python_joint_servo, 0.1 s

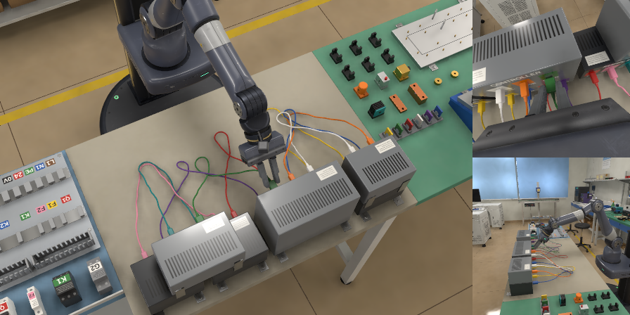R joints -3 38 66 -5 37 6, 719 24 127, 63 -2 -78, -1 -100 1, 20. Torso joints 356. Base. Camera 1267 -398 1503, -42 24 -88, 46 89 2
arm.servo_j([-0.053, 0.669, 1.159, -0.085, 0.638, 0.111])
arm.gripper.move(0.020)
torso.move(0.356)
base.move(0.000, 0.000, 0.000)

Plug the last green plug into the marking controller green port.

arm.servo_j([-0.052, 0.697, 1.117, -0.083, 0.640, 0.108])
arm.gripper.move(0.000)
